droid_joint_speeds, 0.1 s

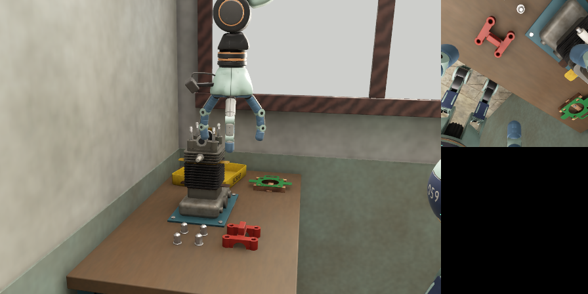R joints 4 32 95 0 47 88, 519 -41 220, 0 0 -100, -4 -100 1, 121, tips 0 -69 146, 59 34 147, -60 34 147. Torso joints 299. Base. Camera 520 792 411, 2 -97 -25, -100 -3 1

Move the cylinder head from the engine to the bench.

[0.17, -0.01, -0.32, 0.07, 0.35, -0.33, 0.14, 0.000, 0.000, 0.000, 0.000, 0.000, 0.000, 0.000, 0.000, 0.000, 0.000, 0.000, 0.000, 0.00]
